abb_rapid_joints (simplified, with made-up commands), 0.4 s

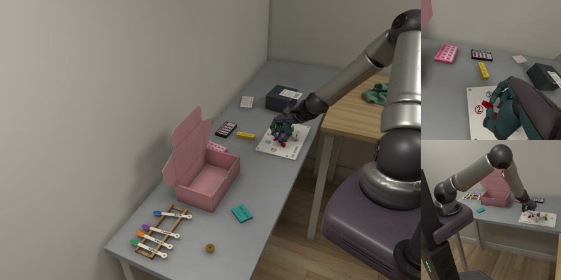R joints 63 60 37 105 -165 5 135, 531 -200 50, 6 24 -97, 96 -27 -1, 3, tips 17 33 107, 19 57 108, 7 45 63, -11 43 56, -22 42 51. Torso joints 716. Base. Camera -85 689 840, 60 -53 -59, -69 -72 -5
MoveAbsJ [63.4,59.9,37.0,104.6,-165.0,5.0,135.0], v10, fine, tool0;
g_MoveTo 2.8;
Set_thumb [17.5,33.3,106.7];
Set_index [18.7,57.4,108.1];
Set_middle [6.7,44.8,62.6];
Set_ring [-10.5,43.0,55.8];
Set_little [-22.1,42.2,51.1];
Set_torso [715.9];
Set_base [0.0,0.0,0.0];

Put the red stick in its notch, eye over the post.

MoveAbsJ [63.3,60.3,37.1,104.6,-165.2,5.4,134.7], v10, fine, tool0;
g_MoveTo 0.0;
Set_thumb [18.0,37.2,104.2];
Set_index [19.4,53.1,105.8];
Set_middle [6.7,44.3,62.9];
Set_ring [-10.3,42.5,55.8];
Set_little [-21.5,41.7,51.1];
Set_base [0.1,0.0,0.0];
